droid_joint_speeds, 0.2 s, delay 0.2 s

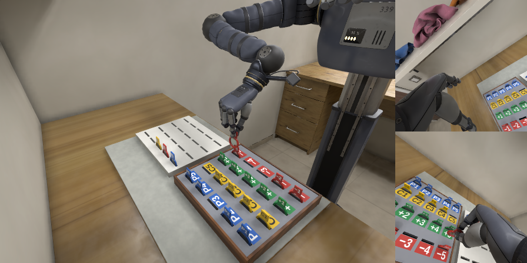R joints 78 39 -97 117 34 -84 96, 524 -125 1001, 6 -1 -100, 98 -18 6, 0, tips 15 37 125, 17 51 125, 6 45 64, -10 42 57, -21 41 53. L joints 102 25 -66 90 67 -102 58, 580 81 1328, 0 0 -100, -100 0 0, 96, tips 15 12 123, 21 -106 124, 4 -106 125, -13 -107 122, -28 -104 102. Torso joints 799. Base. Camera 917 211 1325, -52 -67 -53, -78 63 -3

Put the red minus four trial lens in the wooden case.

[-0.18, -0.13, -0.09, -0.11, -0.21, 0.02, 0.11, 1.00, 0.000, 0.000, 0.000, 0.000, 0.000, 0.000, 0.000, 0.000, 0.000, 0.000, 0.000, 0.000, 0.000, 0.000, 0.000, 0.00, 0.00, 0.00, 0.00, 0.00, 0.00, 0.00, 0.00, 0.000, 0.000, 0.000, 0.000, 0.000, 0.000, 0.000, 0.000, 0.000, 0.000, 0.000, 0.000, 0.000, 0.000, 0.000, 0.000, 0.000, 0.000, 0.00]
